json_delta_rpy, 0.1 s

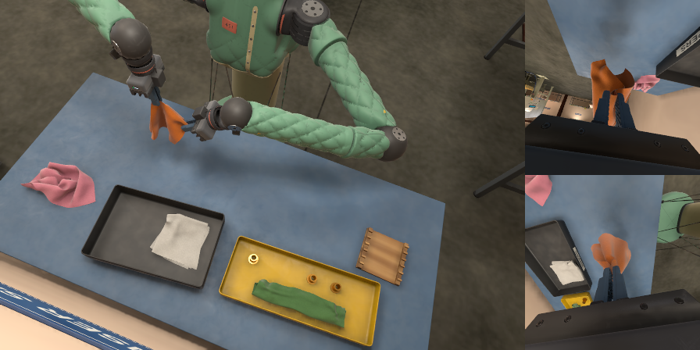R 656 -58 318, 0 9 -100, -100 -10 -1, 4. L 652 25 234, 4 -76 -65, 100 6 -2, 12. Base. Camera 1149 373 1089, -45 -8 -89, -35 93 9

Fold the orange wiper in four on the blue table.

{"right": {"position": {"x": 0.1, "y": 0.4, "z": -2.3}, "rotation": {"roll": 1.2, "pitch": 0.0, "yaw": 0.0}, "grip": 0.00}, "left": {"position": {"x": 0.2, "y": 5.8, "z": 7.3}, "rotation": {"roll": 3.6, "pitch": 0.2, "yaw": -0.2}, "grip": 0.06}}
